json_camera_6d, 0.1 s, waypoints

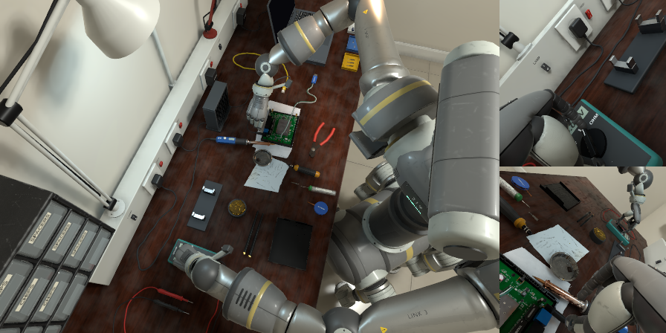R 39 -147 1039, 1 43 90, -28 87 -41, 11, tips 12 22 104, 12 56 105, 5 37 62, -8 34 55, -18 33 50. L -165 266 877, 1 44 90, 80 53 -27, 27, tips 13 -11 104, 13 -63 105, 5 -38 53, -8 -35 47, -18 -35 43. Camera 945, -1 -44 -90
{"right": {"position": [0.039, -0.147, 1.039], "rotation": [0.960, 0.249, -0.130, -0.280, 0.866, -0.415], "gripper": 0.011, "thumb": [0.012, 0.022, 0.104], "index": [0.012, 0.056, 0.105], "middle": [0.005, 0.037, 0.062], "ring": [-0.008, 0.034, 0.055], "little": [-0.018, 0.033, 0.050]}, "left": {"position": [-0.165, 0.266, 0.877], "rotation": [0.595, -0.725, 0.348, 0.804, 0.532, -0.267], "gripper": 0.027, "thumb": [0.013, -0.011, 0.104], "index": [0.013, -0.063, 0.105], "middle": [0.005, -0.038, 0.053], "ring": [-0.008, -0.035, 0.047], "little": [-0.018, -0.035, 0.043]}}

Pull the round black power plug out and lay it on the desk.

{"right": {"position": [0.040, -0.147, 1.039], "rotation": [0.960, 0.249, -0.130, -0.280, 0.866, -0.415], "gripper": 0.012, "thumb": [0.012, 0.022, 0.104], "index": [0.012, 0.057, 0.105], "middle": [0.005, 0.036, 0.062], "ring": [-0.008, 0.034, 0.056], "little": [-0.018, 0.033, 0.050]}, "left": {"position": [-0.165, 0.267, 0.878], "rotation": [0.595, -0.724, 0.348, 0.804, 0.531, -0.267], "gripper": 0.027, "thumb": [0.013, -0.011, 0.104], "index": [0.013, -0.066, 0.105], "middle": [0.005, -0.037, 0.059], "ring": [-0.008, -0.034, 0.050], "little": [-0.017, -0.033, 0.046]}}
